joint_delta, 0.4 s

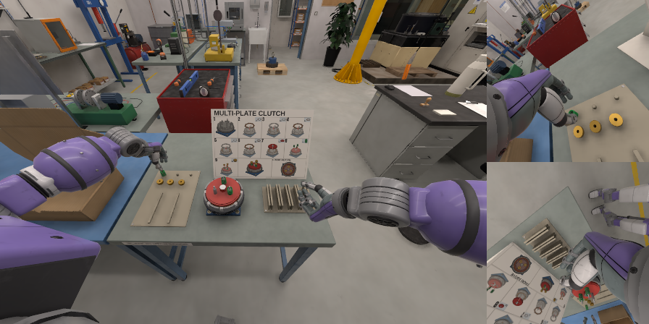R joints 89 57 -108 128 49 -44 -125, 410 -91 1021, 75 57 -33, -36 -6 -93, 14, tips 14 23 124, 24 50 125, 7 52 125, -10 43 56. L joints 30 66 -31 88 46 -53 39, 469 467 951, -1 -1 -100, -94 -34 1, 33, tips 15 -23 125, 24 -71 125, 7 -71 125, -10 -41 66. Torso joints 539. Base. Head 14 45. Camera 83 20 1437, 69 17 -70, 24 -97 0

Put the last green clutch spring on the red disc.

R500500500500500500500501t500500500i500500501m500500500r500500500 L495470496432475535500501t500500500i500500500m500500500r500500500
